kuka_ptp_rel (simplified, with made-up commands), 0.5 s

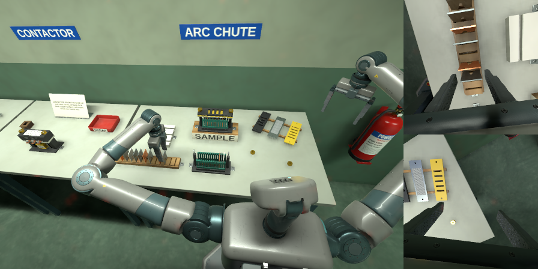R joints 135 43 -112 78 -61 106 -111, 602 -359 278, 0 0 -100, -58 -81 0, 128. L joints -27 102 42 115 106 -98 -57, 441 497 88, 0 0 -100, 100 0 0, 66. Torso joints 567. Base. Camera -168 156 923, 67 13 -73, 13 -99 -6

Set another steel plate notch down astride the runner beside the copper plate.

L: PTP_REL {A1 0.31, A2 0.26, A3 0.11, A4 -0.45, A5 0.42, A6 -0.40, A7 -0.24}
L: GRIP(43.1)
